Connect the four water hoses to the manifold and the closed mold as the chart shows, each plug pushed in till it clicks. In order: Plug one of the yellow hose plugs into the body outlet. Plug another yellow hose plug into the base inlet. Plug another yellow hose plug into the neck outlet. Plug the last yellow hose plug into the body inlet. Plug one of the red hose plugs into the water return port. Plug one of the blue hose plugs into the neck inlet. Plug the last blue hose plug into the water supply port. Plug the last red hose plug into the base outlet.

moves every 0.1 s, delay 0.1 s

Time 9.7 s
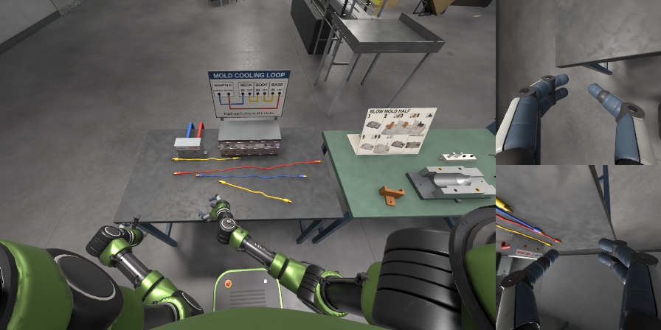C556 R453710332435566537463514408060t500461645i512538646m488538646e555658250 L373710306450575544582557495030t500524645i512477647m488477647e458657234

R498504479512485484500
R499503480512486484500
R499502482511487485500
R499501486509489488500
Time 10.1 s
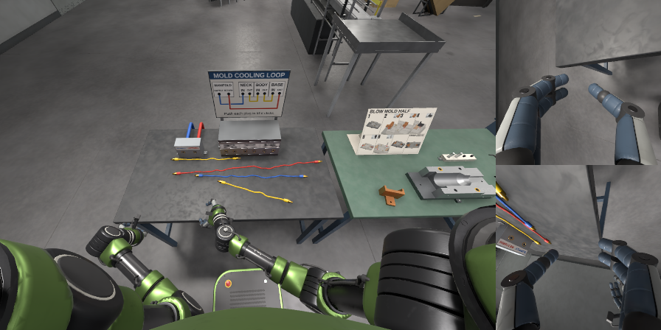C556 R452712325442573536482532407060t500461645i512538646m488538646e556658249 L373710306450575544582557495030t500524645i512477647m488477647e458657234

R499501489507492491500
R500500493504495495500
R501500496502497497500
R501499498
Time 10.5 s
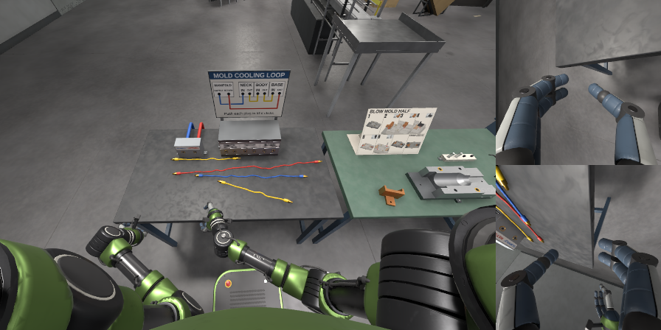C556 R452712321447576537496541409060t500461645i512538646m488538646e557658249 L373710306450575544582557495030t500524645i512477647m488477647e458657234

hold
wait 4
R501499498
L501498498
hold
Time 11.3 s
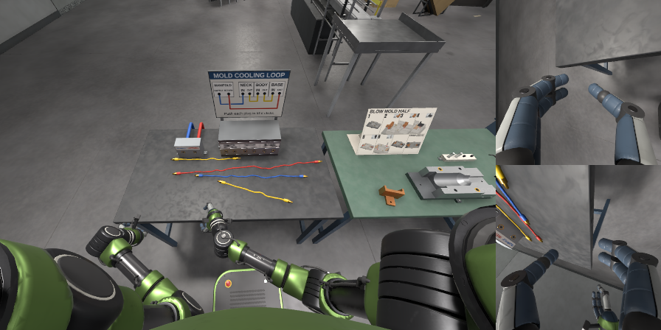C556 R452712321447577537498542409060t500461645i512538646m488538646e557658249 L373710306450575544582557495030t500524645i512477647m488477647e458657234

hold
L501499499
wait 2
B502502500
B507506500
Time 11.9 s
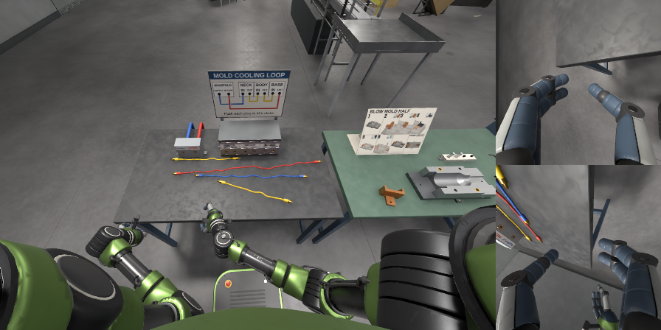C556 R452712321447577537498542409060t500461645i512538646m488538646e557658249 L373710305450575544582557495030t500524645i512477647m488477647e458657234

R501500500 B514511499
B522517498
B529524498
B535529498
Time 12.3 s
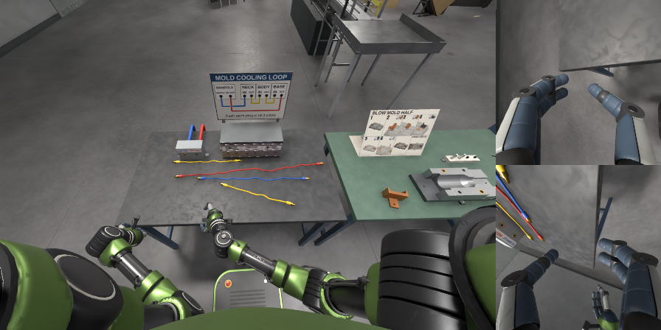C555 R451712322447576537498542409060t500461645i512538646m488538646e557658249 L373709306450574544581558495030t500524645i512477647m488477647e458657234

B541534498
B546537497
B550541497
B552543497
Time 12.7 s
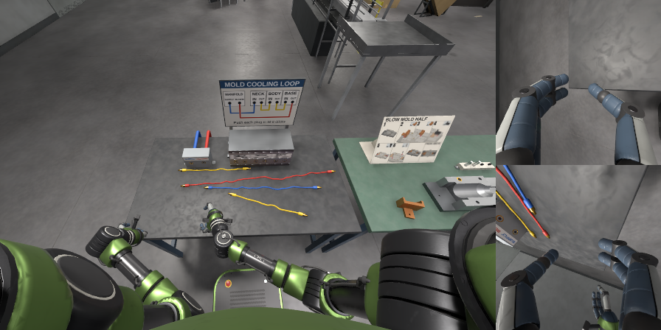C556 R452712321447577537498542409060t500461645i512538646m488538646e559658247 L373710306450575544582558495030t500524645i512477647m488477647e460657232

B555545497
B557546497
B557547497
B556546496
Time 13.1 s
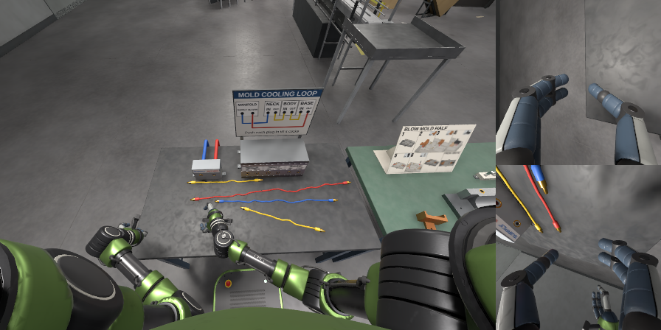C556 R452712321447577537498542409060t500461645i512538646m488538646e560658246 L373710305450575544582558495030t500524645i512477647m488477647e461657231

B555545496
B552542497
B548540498
B544536497
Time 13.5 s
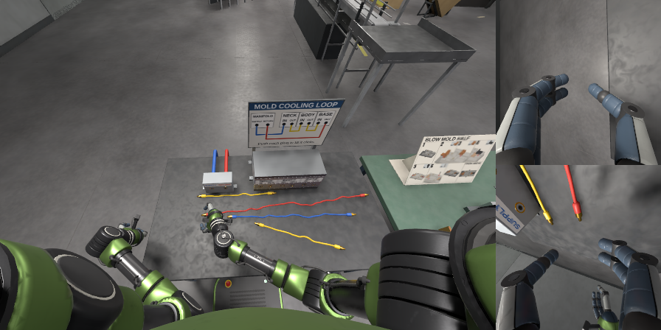C556 R452712321447577536498542409060t500461645i512538646m488538646e560658246 L374710305450575544582557495030t500524645i512477647m488477647e461657230

B539532497
B533526498
B526521499
B519516499
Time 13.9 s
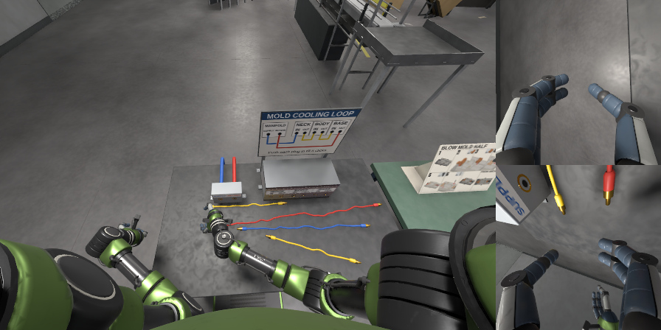C556 R453712320447577536498542409060t500461645i512538646m488538646e560658246 L374710305450575544582557495030t500524645i512477647m488477647e461657231

B511510499
hold
hold
hold
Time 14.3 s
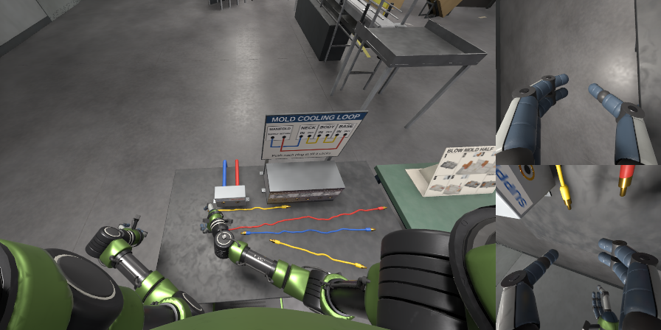C556 R453712320447577536498542409060t500461645i512538646m488538646e559658247 L374710304450575544582557495030t500524645i512477647m488477647e460657232

hold
hold
R499500501
hold
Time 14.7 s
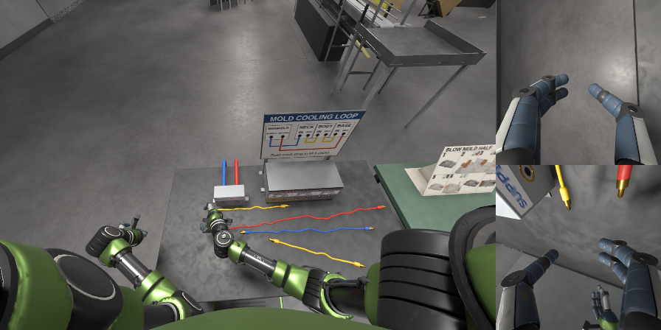C556 R452712321447577537498542409060t500461645i512538646m488538646e557658249 L373710305450575544582558495030t500524645i512477647m488477647e458657234

hold
hold
R501499499t500499500i500501500m500501500
R501502502499500499500t500494500i500506500m500506500
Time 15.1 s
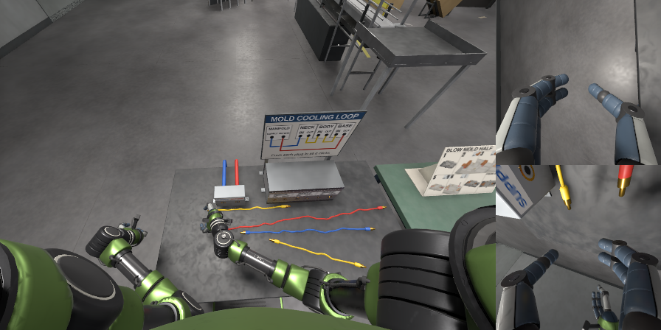C556 R452712321447577537498542409060t500461645i512538646m488538646e557658248 L373710305450575544582557495030t500524645i512477647m488477647e459657234

R500506506497501497500
R499509510493501494500
R498511514489502490500
R497513515486501487500
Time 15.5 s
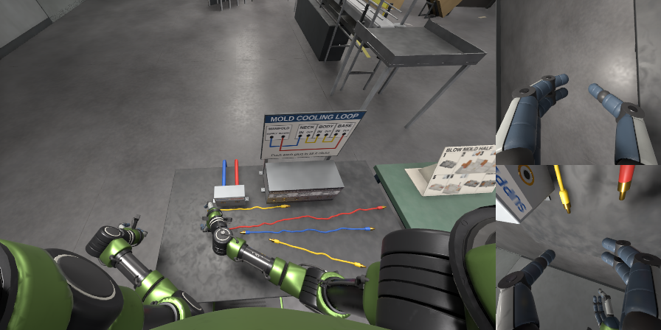C556 R452714323450580534498538407070t500456645i512543646m488543646e555658250 L373710305450575544582558495030t500524645i512477647m488477647e458657234

R497514516484501485500
R497515516483500483500
R497515516482500482500
R497515515482499482500
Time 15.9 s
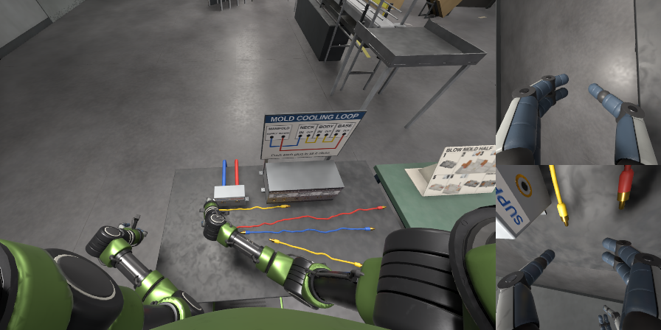C556 R451720328466592519502521402071t500455645i512543646m488543646e545657256 L373710305450575544582558495030t500524645i512477647m488477647e458657234

R497515514483498482500
R497517513484497483500
R498519512487497485500
R499520508491498490500
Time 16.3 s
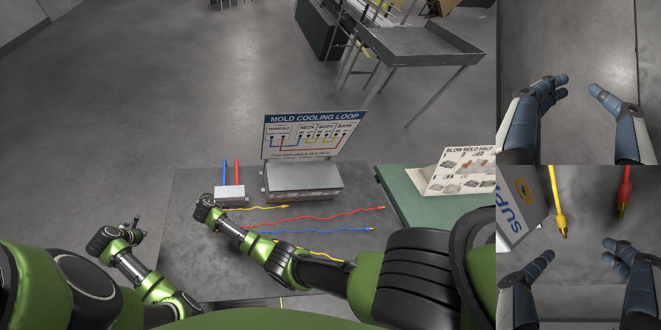C556 R450726333485599500507501400071t500455645i512543646m488543646e532652266 L373710305450575544582557495030t500524645i512477647m488477647e459657233

R500518504
R501513501498499498500
hold
hold
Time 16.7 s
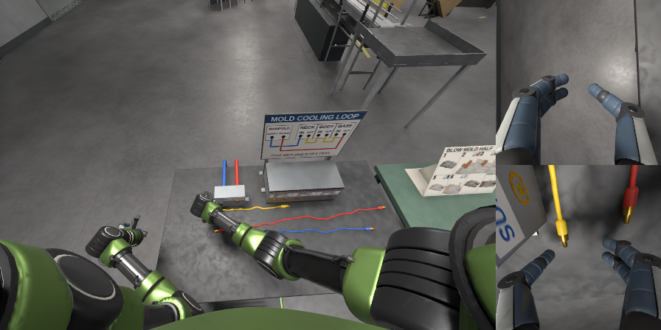C556 R450731334492599494509495401071t500455645i512543646m488543646e523648272 L373710305450575544582557495030t500524645i512477647m488477647e459657233

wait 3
R501499499
hold
hold
R503502499
R505505499500501500500
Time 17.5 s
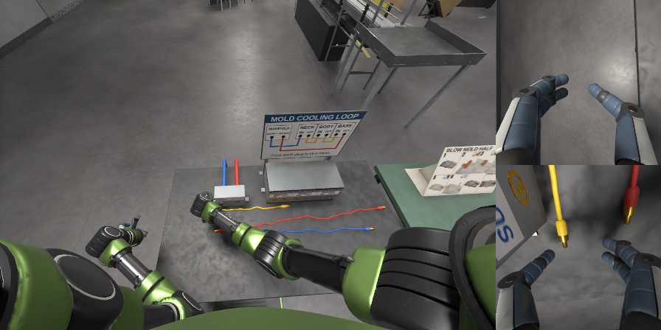C556 R450732334492599494509495401071t500455645i512543646m488543646e523648273 L373710305450575544582557495030t500524645i512477647m488477647e459657233

R508511499
R509515499
R507516499
R504514499
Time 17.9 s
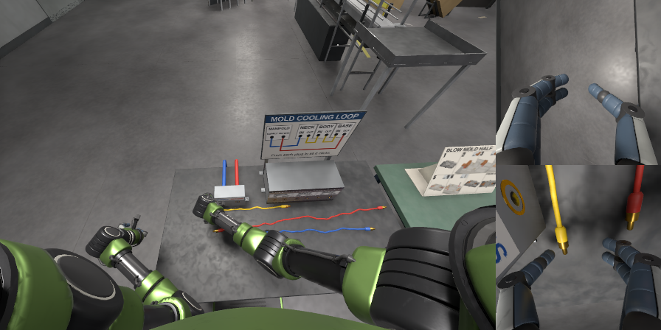C556 R452735334492599494508495400071t500455645i512543646m488543646e524648273 L373710305450575544582557495030t500524645i512477647m488477647e459657233

R501510499
R501507499
hold
hold
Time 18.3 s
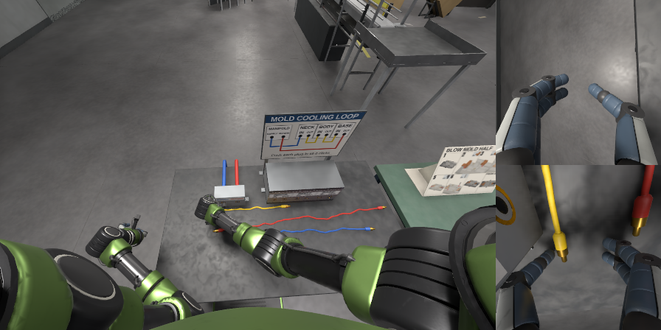C556 R453739334492599494508495400071t500455645i512543646m488543646e523647274 L373710305450575544582557495030t500524645i512477647m488477647e459657233

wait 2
R501499498t500509500i500491500m500491500
R501500496t500512500i500488500m500488500
R502500493t500512500i500488500m500488500
R503500491t500512500i500488500m500488500
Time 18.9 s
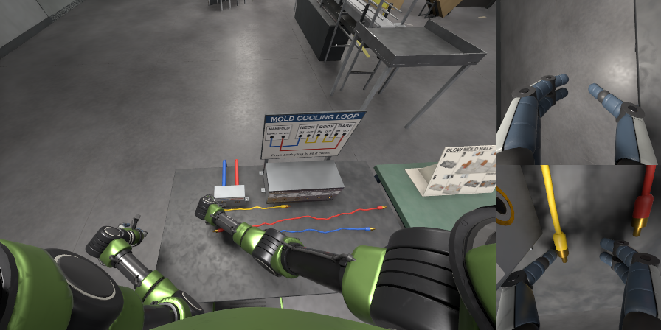C556 R452739334492599494508495400059t500462645i512537646m488537646e523647274 L373710305450575544582557495030t500524645i512477647m488477647e459657233

R505499490t500502500i500499500m500499500
R506499490t500509498i500493499m500493499
R507499490t500503500i500497500m500497500
R509500490t500504500i500495500m500495500
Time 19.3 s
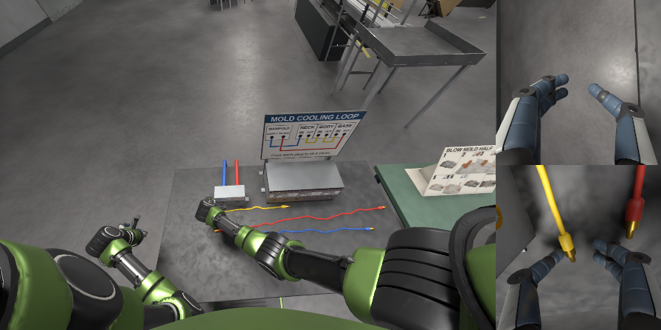C556 R454739331492599494508495400039t500472645i512528646m488528646e526649271 L373710305450575544582557495030t500524645i512477647m488477647e459657233

R511500490i500499500m500499500
R512500491t500513496i500490497m500490497
R510500493t500525490i500481494m500481494
Rt500529487i500476492m500476492
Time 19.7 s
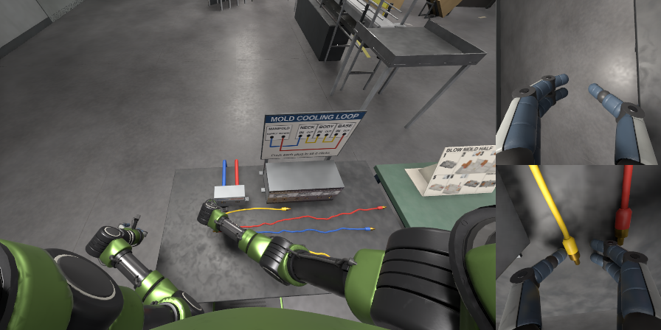C556 R456739328492599494508495400031t500476644i512524646m488524646e529651268 L373710305450575544582557495030t500524645i512477647m488477647e459657233

Rt500491504i500505503m500505503
Rt500481508i500512505m500512505
R501501498t500478508i500514505m500515505
Rt500488503i500507501m500506501
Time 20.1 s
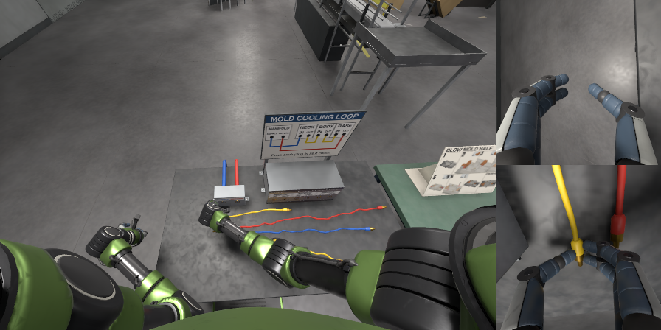C556 R458739328492599494508495400018t500483644i512518646m488518646e530651268 L373710305450575544582557495030t500524645i512477647m488477647e459657234

Rt500499500i500501500
R501499499t500503499m500499499
Rt500504499m500499500
hold
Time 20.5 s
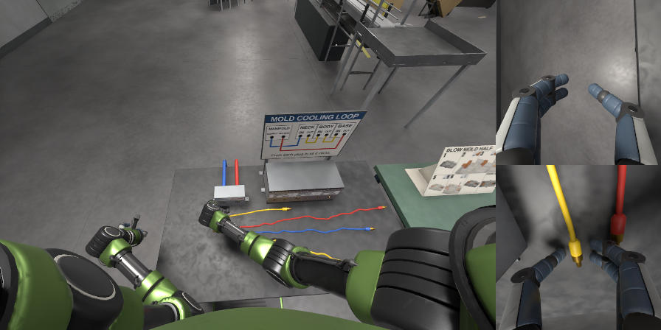C556 R458739327492599494508495400033t500473646i512524647m488524647e530651267 L373710305450575544582557495030t500524645i512477647m488477647e459657233

hold
R501498501501499500500
R502498501501497500500
R503499502502494500500
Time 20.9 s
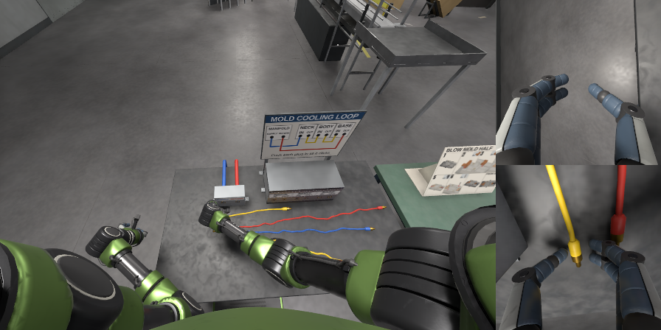C556 R458739328492599494508495400031t500476646i512523647m488523647e530652267 L373710305450575544582557495030t500524645i512477647m488477647e459657233

R503501502502492500500
R503503502
R502504501
hold
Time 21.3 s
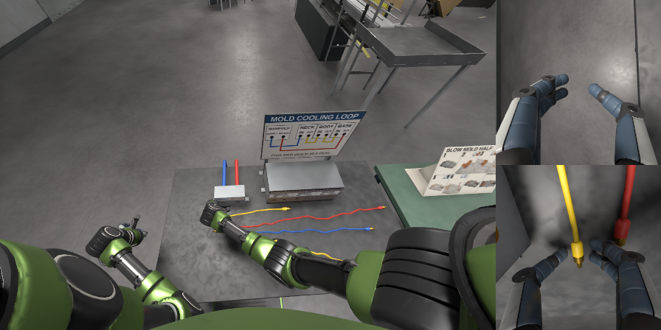C556 R458740329492600495516497401031t500476646i512523647m488523647e531652267 L373710305450575544582557495030t500524645i512477647m488477647e459657233

hold
hold
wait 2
Rt500505500i500494500m500494500
hold
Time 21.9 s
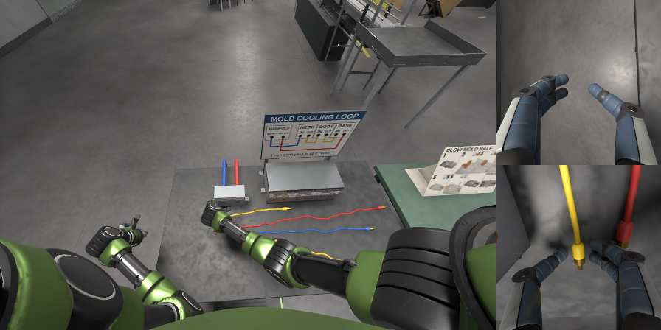C556 R458740329492600496516497401030t500476645i512523647m488523647e531652267 L373710305450575544582557495030t500524645i512477647m488477647e459657233

Rt500505500i500494500m500494500
Rt500505500i500494500m500494500
Rt500505500i500494500m500494500
Rt500505500i500494500m500494500
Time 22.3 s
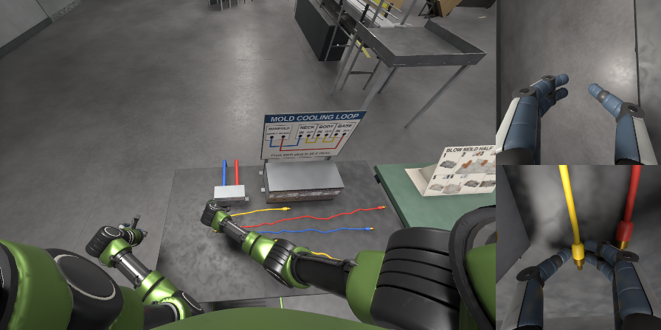C556 R458740329492600496516497401017t500482645i512516647m488516647e531652267 L373710305450575544582557495030t500524645i512477647m488477647e459657233

Rt500501499i500498499m500498499
R501500499t500513494i500490495m500490495
Rt500524487i500481491m500481491
Rt500532481i500475487m500475487
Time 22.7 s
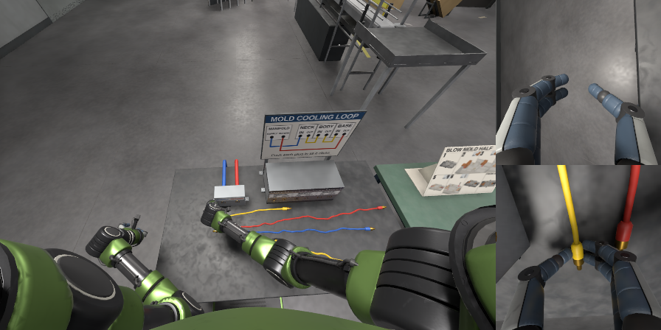C556 R458741329492600496516497401013t500484645i512514646m488514646e531652267 L373710305450575544582557495030t500524645i512477647m488477647e459657233

Rt500530483
hold
Rt500528484i500475487m500475487
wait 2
R501494497
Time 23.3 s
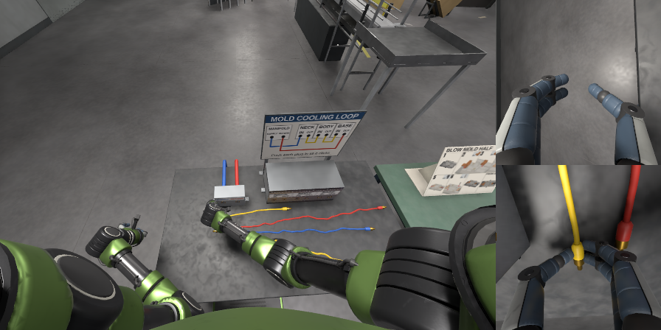C556 R458741329492600496516497401011t500486644i512514646m488513646e531652267 L373710305450575544582557495030t500524645i512477647m488477647e459657233

R503488494501500501500
R512479489503501504500
R525473486505502507500
R542475487507507509500
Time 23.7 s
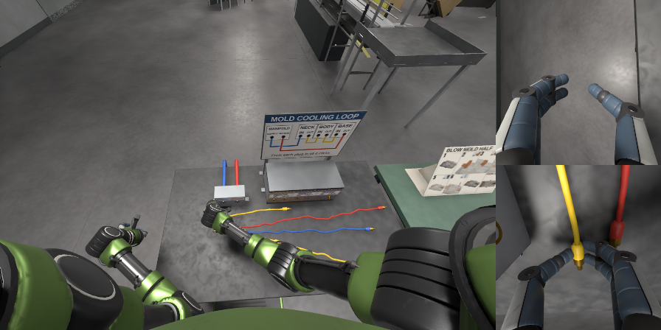C556 R460737327490599497515499401011t500486644i512514646m488513646e534653265 L374710305450575544582557495030t500524645i512477647m488477647e459657233

R556481492508512510500
R562489496508518510500
R561494500506522509500
R559498501504524507500
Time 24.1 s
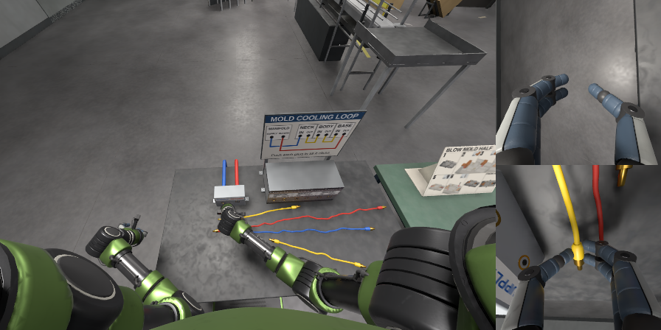C556 R476731325480598507501508400011t500486644i512514646m488513646e552658253 L373710305450575544582558495030t500524645i512477647m488477647e458657234

R559499502502525506500
R559500502501525504500
R559499502500525503500
R559499503499526502500
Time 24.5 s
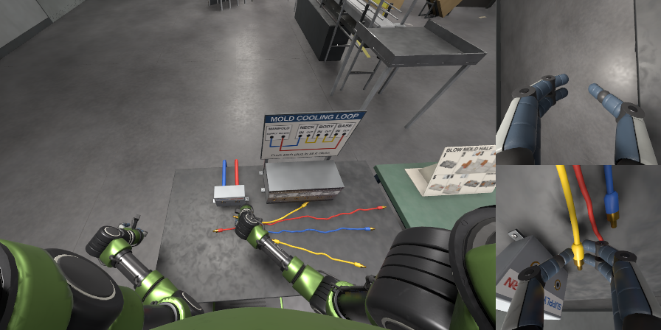C556 R495730326476596515474509404011t500486644i512514646m488513646e563658243 L373710305450575544582557495030t500524645i512477647m488477647e458657233

R559499502499526502500
R559499503499526501500
R559499502499525501500
R559500502499525501500
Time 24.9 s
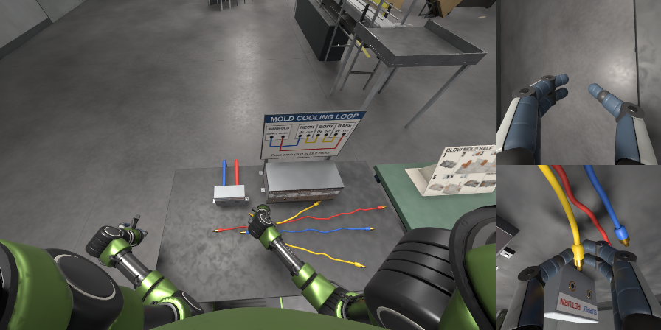C556 R516730328479596521444506417011t500486644i512514646m488513646e568656235 L373710305450575544582558495030t500524645i512477647m488477647e458657234

R559500502499526501500
R559500502499526501500
R558499503499526501500
R559499503500526501500
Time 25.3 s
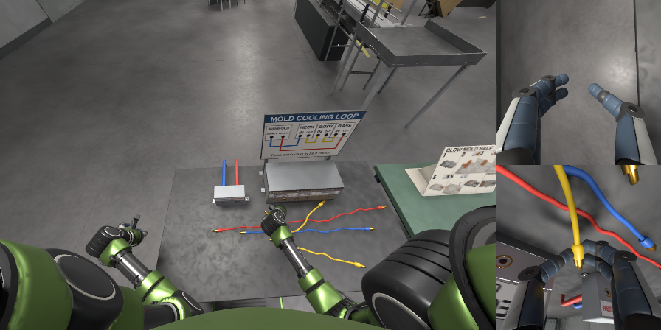C556 R535730330484596525423504436011t500486644i512514646m488513646e567656229 L373710305450575544582558495030t500524645i512477647m488477647e458657234

R558499503500526501500t500527485i500474487m500474487
R558499503499526501500
R558499503497525501500
R557499504495525500500
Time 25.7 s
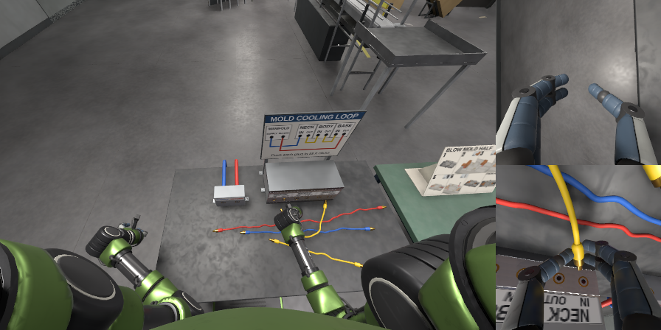C556 R552730331489595528409502458011t500486644i512514646m488513646e564655227 L373710305450575544582558495030t500524645i512477647m488477647e458657234

R557499504492524500500
R559499506490522501500
R561499509488519502500
R553499516487513502500
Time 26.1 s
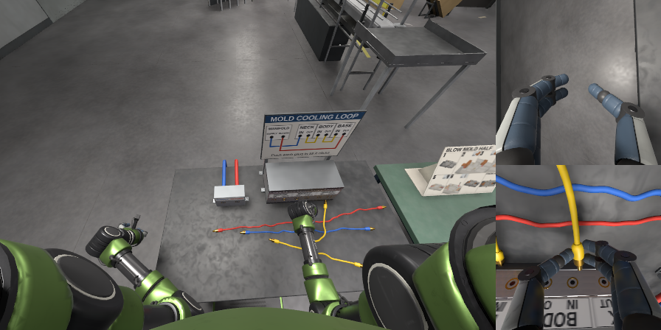C556 R570730333494598521402498483011t500486644i512514646m488513646e559656232 L373710305450575544582558495030t500524645i512477647m488477647e458657234

R541498522488508502500
R524498523491503501500
R512498519
hold
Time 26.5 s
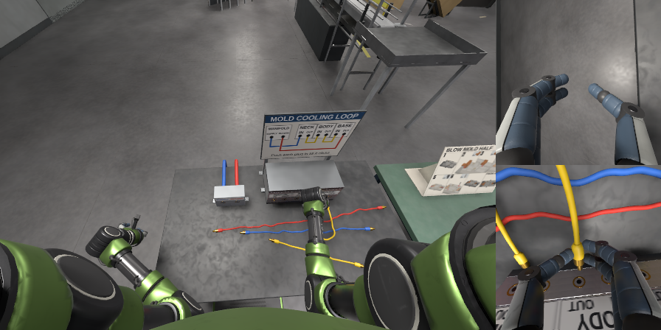C556 R583730339493599510400494493011t500486644i512514646m488513646e557658246 L373710305450575544582558495030t500524645i512477647m488477647e458657233

R500499504
hold
hold
hold
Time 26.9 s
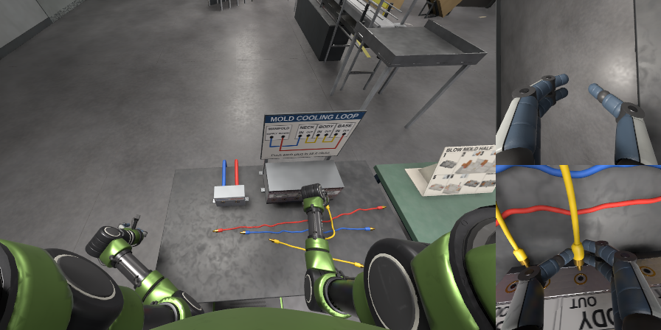C556 R583730341494599509400494493011t500486644i512514646m488513646e558658250 L373710305450575544582558495030t500524645i512477647m488477647e458657233

hold
hold
hold
R500498502
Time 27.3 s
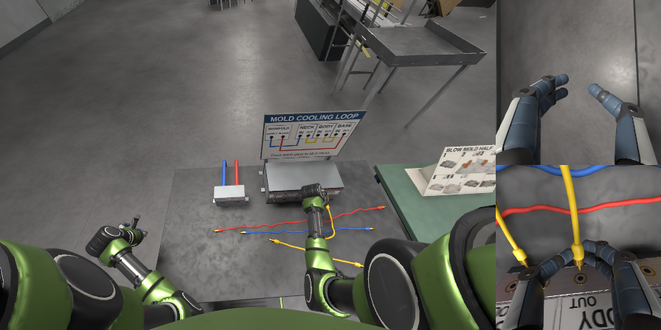C556 R583730341494599509400494493011t500486644i512514646m488513646e558658250 L373710305450575544582558495030t500524645i512477647m488477647e458657233

R500498505
R500498509
R500498512
R500498511
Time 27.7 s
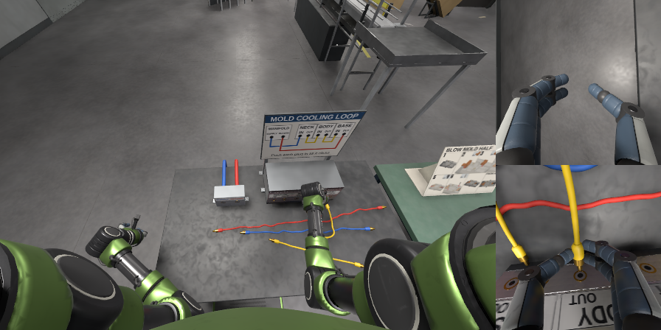C556 R583729343494599509400494493011t500486644i512514646m488513646e558658252 L373710305450575544582558495030t500524645i512477647m488477647e458657234

R500498509
R500499507
R500499507
R500499509t500527486i500474486m500474486
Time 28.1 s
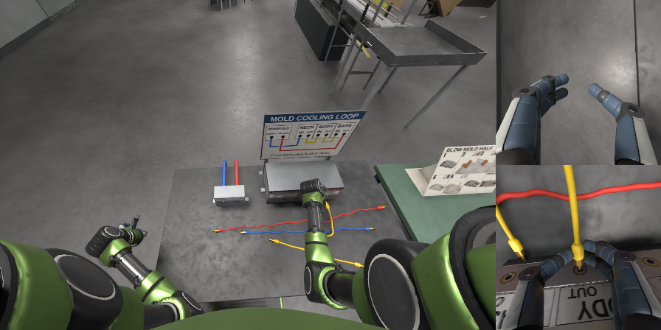C556 R583729346494599509400494493011t500486644i512514646m488513646e559658255 L373710305450575544582558495030t500524645i512477647m488477647e458657233

R500499510
R500499512
R500499514501501500500
R500500516
